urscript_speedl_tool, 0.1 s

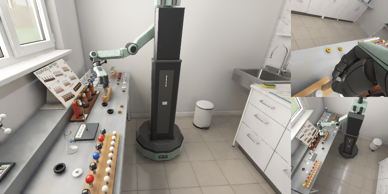R -345 485 1223, 0 100 0, 59 0 -81, 7, tips 20 41 148, 31 66 150, 8 67 150, -13 49 78. Base. Camera 627, 0 44 90, 100 -1 0

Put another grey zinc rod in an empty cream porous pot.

speedl(in_tool([0.004, -0.001, -0.027, 0.00, 0.00, 0.00]), a=5)
rq_move(255)
set_thumb([-0.004, -0.016, 0.003])
set_index([0.000, 0.000, 0.000])
set_middle([0.000, 0.000, 0.000])
set_ring([0.000, 0.000, 0.000])
set_base([0.000, 0.000, 0.00])
